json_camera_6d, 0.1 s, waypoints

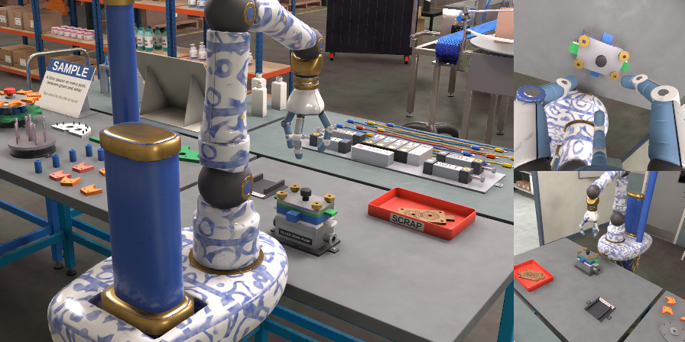R 112 -58 1600, -1 93 36, 66 27 -70, 69, tips 0 -43 146, 37 22 146, -37 21 147. Base. Camera 784, 1 -93 -36
{"arm": {"position": [0.112, -0.058, 1.600], "rotation": [0.750, -0.229, 0.621, 0.662, 0.272, -0.699], "gripper": 0.069, "thumb": [0.000, -0.043, 0.146], "index": [0.037, 0.022, 0.146], "middle": [-0.037, 0.021, 0.147]}, "base": [0.000, 0.000, 0.000]}

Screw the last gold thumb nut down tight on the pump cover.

{"done": true}
